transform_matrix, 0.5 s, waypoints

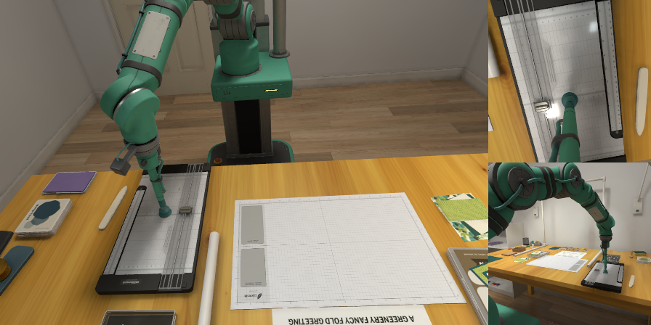R 729 -182 11, 0 -3 -100, 0 -100 3, 40. Camera 1226 66 577, -77 -6 -64, -1 100 -8
matrix: 1.000 -0.002 0.004 0.729 -0.002 -0.999 -0.032 -0.182 0.004 0.032 -0.999 0.011; gripper: 0.040

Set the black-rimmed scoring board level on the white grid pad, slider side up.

matrix: 1.000 -0.003 0.009 0.728 -0.002 -0.999 -0.033 -0.182 0.009 0.033 -0.999 0.002; gripper: 0.000
